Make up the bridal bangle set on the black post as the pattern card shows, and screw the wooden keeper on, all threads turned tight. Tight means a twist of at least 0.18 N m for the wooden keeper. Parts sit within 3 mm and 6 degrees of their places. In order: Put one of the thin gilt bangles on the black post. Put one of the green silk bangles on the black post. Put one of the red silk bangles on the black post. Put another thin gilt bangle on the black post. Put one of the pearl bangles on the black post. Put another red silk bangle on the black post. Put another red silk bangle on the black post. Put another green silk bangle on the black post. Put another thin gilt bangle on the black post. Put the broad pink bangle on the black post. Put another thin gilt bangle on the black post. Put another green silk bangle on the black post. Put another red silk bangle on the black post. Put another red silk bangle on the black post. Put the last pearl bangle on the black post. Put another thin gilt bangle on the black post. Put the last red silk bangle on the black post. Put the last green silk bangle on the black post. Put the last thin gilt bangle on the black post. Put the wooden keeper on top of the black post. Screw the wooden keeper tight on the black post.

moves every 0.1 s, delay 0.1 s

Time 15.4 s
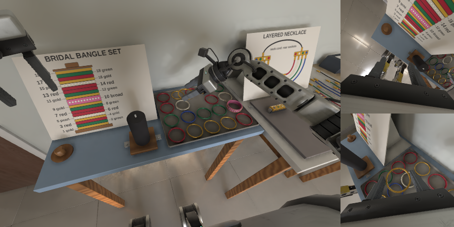C548 R513584351431571516522500598067e600563292 L428546300500600501574499567060e382501248 E489548

R461481466499493501500 L452521485500486501500e482525466
R461483466499493501500 L454522485500488501500
R461486466500492500500 L459520487500491500500
R460486465500493500500 L466518489500494500500
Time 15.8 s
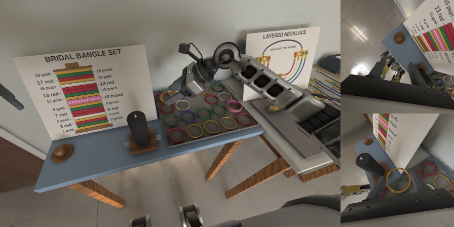C548 R496576337430571508511500599067e594563297 L407555294500600500559500581060e373512233 E489548

R460489465500494500500 L475513492500497501500
R461492466500495500500 L484509495
R465495470500496500500 L492505498
R470497474500497501500
